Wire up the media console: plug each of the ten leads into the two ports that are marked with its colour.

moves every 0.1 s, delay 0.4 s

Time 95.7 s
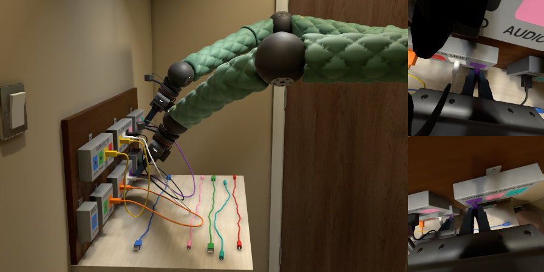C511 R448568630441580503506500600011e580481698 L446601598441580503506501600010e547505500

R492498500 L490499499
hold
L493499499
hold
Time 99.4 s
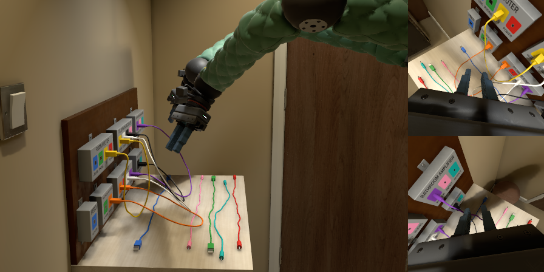C511 R475564636461580546577500564024e580473695 L478570548453580461436500577024e555477463

R508507504500518499500 L496501463500483500500e499513494
R505512505501518500500 L493506463500484500500e497516497
R498520506501517500500 L487515466500485500500e494522503
R490529506500515500500 L481525471500486500500e491529510
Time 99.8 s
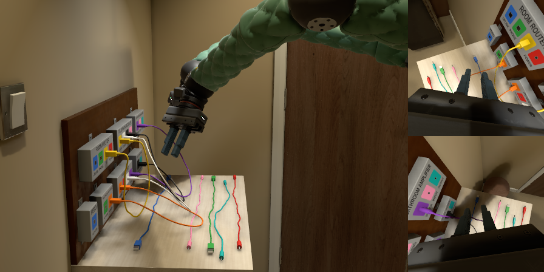C511 R479566639478580556593500537024e576475691 L477569530466580450417500556024e558477455

R481537507500510500500 L474534483500491500500e487535521
R476538507 L471538495e485537529
R478537509 L475536501e487535529
R483532512 L482531502e489531527
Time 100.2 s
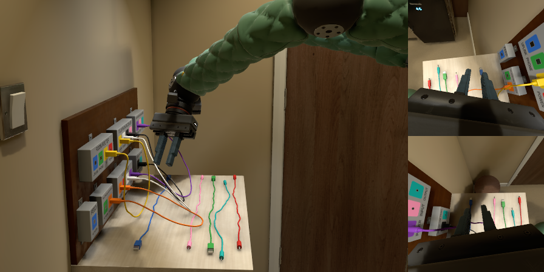C511 R480572641492580560599500514024e573480687 L474573517477580444407500537024e558481453

R491524515 L491524501
R497517516 L498518501
R499512514 L501513500
R500509510 L500509500
